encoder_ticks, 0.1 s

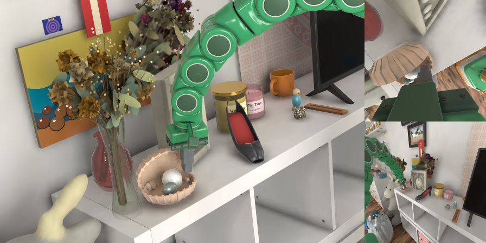R joints -35 13 -7 20 0 17 69, 601 429 78, 24 -3 -97, -39 -92 -6, 0. Camera -494 1314 736, 72 -59 -36, -66 -73 -13
1649,2199,1967,2278,2045,2238,2829,0

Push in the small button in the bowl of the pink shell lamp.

1652,2203,1965,2280,2045,2231,2830,0
